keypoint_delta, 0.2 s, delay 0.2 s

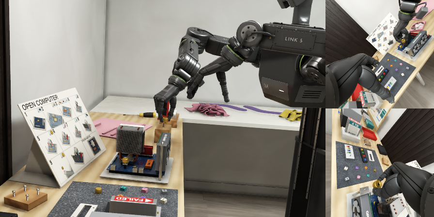R 26 281 1204, 0 100 0, -78 0 -62, 8, tips 13 25 104, 13 53 105, 6 38 53, -9 36 47, -18 35 43. L 139 162 998, 0 100 0, 95 0 -30, 81, tips 13 10 103, 18 -89 104, 3 -90 105, -11 -90 102, -24 -88 86. Base. Camera 513, 1 20 98, 100 -6 0

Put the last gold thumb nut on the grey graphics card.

R495528503495501494508501504t502515495i502485495m500500500r500500500l500500500 L499500500501500500501501500 B500500500
